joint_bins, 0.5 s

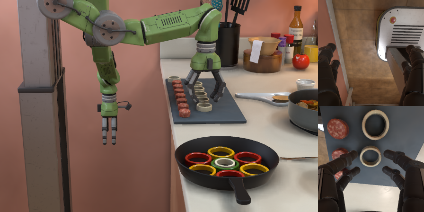R joints -11 -42 90 51 43 -124 45, 420 -134 969, 0 -1 -100, 99 16 0, 47, tips 19 -32 146, 18 32 146, -18 31 146, -18 -31 147. L joints 86 -55 45 62 16 -61 20, 86 284 679, 0 0 -100, 0 -100 0, 126, tips 18 74 147, 18 -74 147, -18 -74 147, -18 74 147. Torso joints 828. Base. Camera 211 -1710 1455, 4 95 -31, 100 -4 0

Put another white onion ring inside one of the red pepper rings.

129 128 127 128 127 129 126 96 128 128 128 128 128 128 128 128 128 128 128 128 128 128 128 128 128 128 128 255 128 128 128 128 128 128 128 128 128 128 128 128 128 128 128 128
